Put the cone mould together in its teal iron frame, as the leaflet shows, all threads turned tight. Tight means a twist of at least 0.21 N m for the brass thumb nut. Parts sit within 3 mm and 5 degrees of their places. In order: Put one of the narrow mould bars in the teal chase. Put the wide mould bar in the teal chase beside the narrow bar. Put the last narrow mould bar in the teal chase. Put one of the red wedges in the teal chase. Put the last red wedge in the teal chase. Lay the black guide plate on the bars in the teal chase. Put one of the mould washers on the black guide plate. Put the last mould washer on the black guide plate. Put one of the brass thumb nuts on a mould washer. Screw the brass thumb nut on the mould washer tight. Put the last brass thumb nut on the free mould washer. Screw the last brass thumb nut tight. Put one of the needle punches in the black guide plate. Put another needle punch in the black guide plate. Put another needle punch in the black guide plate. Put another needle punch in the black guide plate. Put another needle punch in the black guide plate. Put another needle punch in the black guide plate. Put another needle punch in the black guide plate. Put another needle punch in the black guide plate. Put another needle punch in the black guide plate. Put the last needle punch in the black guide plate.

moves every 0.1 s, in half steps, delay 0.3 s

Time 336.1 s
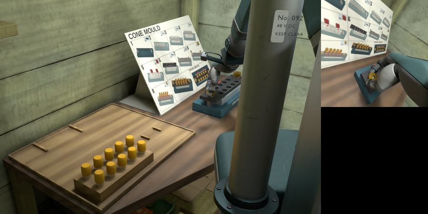C526 R543606502478598503508498600018t518530624i523562624m504564624e566486419

R502498499501502502500t500497500i500504500m500504500
R500498500499490494500t499492499i500508500m500508500
R498500500500478484500t498490500i499511501m500509501
R496500501501472478500t498493500m500505501
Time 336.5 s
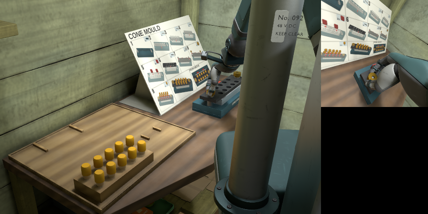C526 R543606502477597504511498599023t518527624i523564625m504566624e566486419

R494500499499470477500t498498500i499504500
R494498499501470478500t499501500i499500500
R494498499503470478500
R494500499503470478500
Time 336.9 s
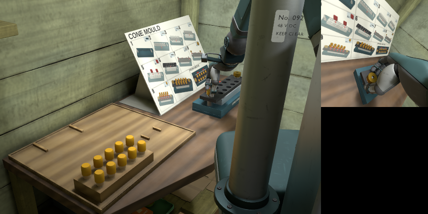C526 R543606502488599502495498600041t516518624i522575626m504574625e566486419

R496500499503470478500m500501500
R496500499505472481500
R497500497507472481500
R497502495509470480500
